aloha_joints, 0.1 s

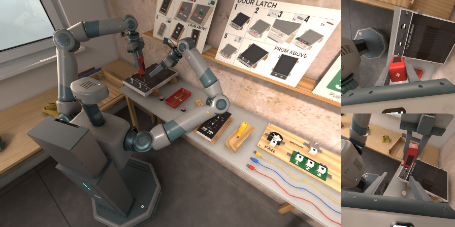R joints 112 49 -58 103 -45 87 -13, 459 -142 1142, 2 71 -70, 100 -3 0, 80. L joints 151 7 -121 76 -24 89 -38, 507 -20 1122, -1 -10 -99, 100 -2 -1, 42. Torso joints 445. Base. Camera -307 -513 1654, 65 23 -72, 33 -94 0
[2.640, 0.125, -2.105, 1.320, -0.424, 1.560, -0.667, 0.33, 1.955, 0.850, -1.006, 1.795, -0.794, 1.524, -0.231, 0.62, 0.445, 0.000, 0.000, 0.000]

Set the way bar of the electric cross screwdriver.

[2.642, 0.029, -2.112, 1.246, -0.440, 1.632, -0.658, 0.25, 1.958, 0.906, -0.990, 1.787, -0.757, 1.579, -0.262, 0.62, 0.446, 0.000, 0.000, 0.000]
